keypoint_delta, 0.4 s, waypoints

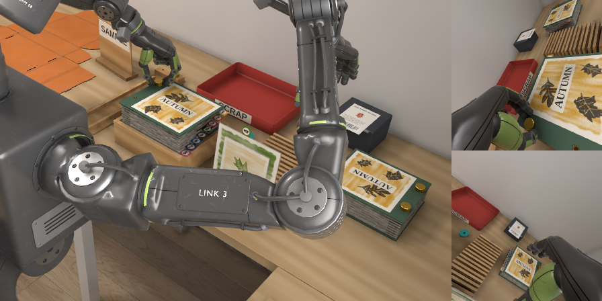R 204 528 878, -1 100 1, 60 0 80, 96, tips 15 -12 123, 21 106 124, 4 106 125, -13 107 122, -28 104 102. L -111 718 1180, -1 100 1, -98 0 -21, 25, tips 15 -27 124, 23 -67 125, 6 -67 125, -10 -41 65, -21 -39 59. Base. Camera 1632, 4 62 79, 100 -7 0

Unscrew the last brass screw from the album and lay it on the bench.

R498499502500501500500500500 L499500504501501530502501467t500501500i500500500m500499500r500500501l500500501 B500500502
